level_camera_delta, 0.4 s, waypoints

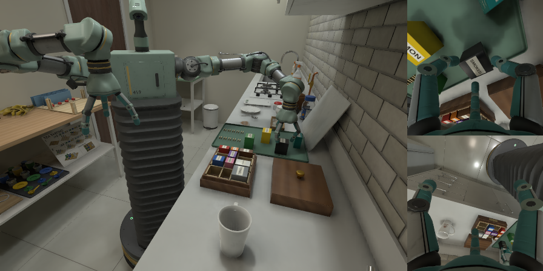R -290 250 603, 0 100 0, 49 0 87, 142, tips 0 -82 146, 71 41 146, -71 41 146. L 389 448 897, 0 100 0, 94 0 -35, 66, tips 0 41 147, 35 -21 147, -35 -20 146. Base. Camera 533, 1 44 90, 100 -1 0

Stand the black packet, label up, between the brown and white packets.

R500500500500501501499t500500500i500500500m500500500 L501514500500500500501i500500500m500500500 B500500500
